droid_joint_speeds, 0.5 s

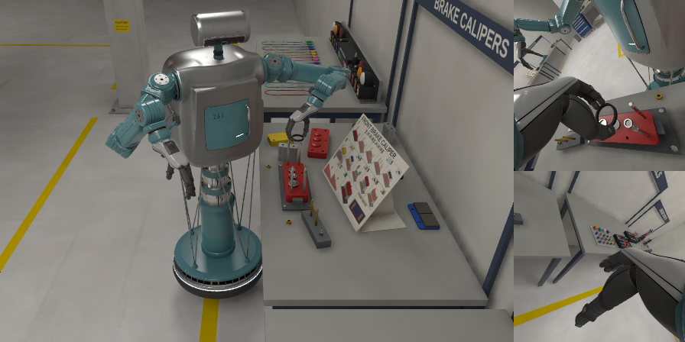R joints 73 47 -23 85 58 -96 4, 584 -387 317, 0 0 -100, 98 18 0, 96, tips 15 -12 123, 21 106 124, 4 106 125. L joints 58 71 -44 132 107 -73 -35, 331 210 208, -1 0 -100, 0 100 0, 46, tips 15 -15 124, 24 -76 126, 7 -76 125. Torso joints 299. Base. Camera 1670 -779 1074, -73 44 -53, 51 86 1

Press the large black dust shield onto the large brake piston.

[0.00, 0.00, 0.00, 0.00, 0.00, 0.00, 0.00, 0.00, 0.000, 0.000, 0.000, 0.000, 0.000, 0.000, 0.000, 0.000, 0.000, -0.06, -0.67, -0.31, -0.61, -0.54, 0.04, -0.13, 0.56, 0.000, 0.000, 0.000, 0.000, 0.000, 0.000, 0.000, 0.000, 0.000, 0.000, 0.000, 0.000, 0.000]
